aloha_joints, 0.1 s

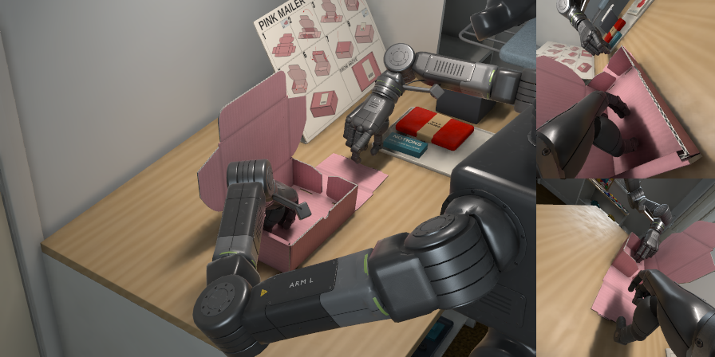R joints 58 49 -53 69 115 -82 -87, 498 -270 38, 0 21 -98, -7 97 21, 34, tips 15 14 109, 15 81 111, 6 44 74, -10 40 66, -21 39 59. L joints 59 28 -64 91 70 -59 -32, 501 18 18, 15 1 -99, -16 99 -2, 45, tips 15 -16 125, 24 -75 125, 7 -77 125, -10 -40 66, -21 -39 60. Torso joints 239. Base. Camera -302 944 1044, 54 -60 -59, -75 -67 0
[1.034, 0.480, -1.125, 1.590, 1.221, -1.038, -0.554, 0.47, 0.015, -0.016, 0.125, 0.024, -0.075, 0.125, 0.007, -0.077, 0.125, -0.010, -0.040, 0.066, -0.021, -0.039, 0.060, 1.010, 0.855, -0.929, 1.203, 2.004, -1.423, -1.515, 0.35, 0.015, 0.014, 0.109, 0.015, 0.081, 0.111, 0.006, 0.044, 0.074, -0.010, 0.040, 0.066, -0.021, 0.039, 0.059, 0.239, 0.000, 0.000, 0.000]

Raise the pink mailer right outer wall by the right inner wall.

[1.016, 0.480, -1.136, 1.572, 1.215, -1.025, -0.571, 0.67, 0.016, -0.004, 0.125, 0.025, -0.088, 0.126, 0.007, -0.077, 0.125, -0.010, -0.040, 0.067, -0.021, -0.039, 0.060, 1.015, 0.798, -0.940, 1.101, 1.985, -1.449, -1.574, 0.35, 0.015, 0.013, 0.110, 0.015, 0.081, 0.111, 0.006, 0.044, 0.074, -0.010, 0.041, 0.066, -0.021, 0.039, 0.059, 0.238, 0.000, 0.000, 0.000]
